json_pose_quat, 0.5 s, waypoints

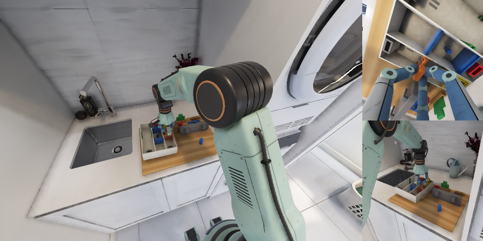R 502 117 93, -4 0 -100, 100 -1 -4, 6, tips 0 -17 146, 5 5 144, -8 5 144. Base. Head -18 43. Camera 51 184 609, 69 -22 -69, -31 -95 0
{"arm": {"position": [0.502, 0.117, 0.093], "rotation": [0.015, -0.709, -0.705, 0.013], "gripper": 0.006, "thumb": [0.000, -0.017, 0.146], "index": [0.005, 0.005, 0.144], "middle": [-0.008, 0.005, 0.144]}, "base": [0.000, 0.000, 0.000], "head": [-0.315, 0.759]}

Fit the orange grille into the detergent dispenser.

{"arm": {"position": [0.502, 0.118, 0.081], "thumb": [0.000, 0.009, 0.131], "index": [-0.002, -0.014, 0.135], "middle": [-0.002, -0.011, 0.137]}, "head": [-0.314, 0.759]}
